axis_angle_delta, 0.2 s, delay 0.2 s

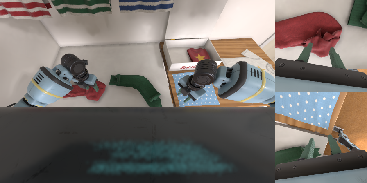R 379 -243 214, 0 0 -100, -84 -54 -1, 40. L 449 271 179, 0 0 -100, -19 -98 0, 50. Base. Head 0 62. Camera 136 0 729, 47 0 -88, 0 -100 0

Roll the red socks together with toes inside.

left position: -0.1 0.3 -2.4; rotation: -0.01 0.02 1.00 2.8; gripper: 4.2
base: 0.0 0.0 0.0
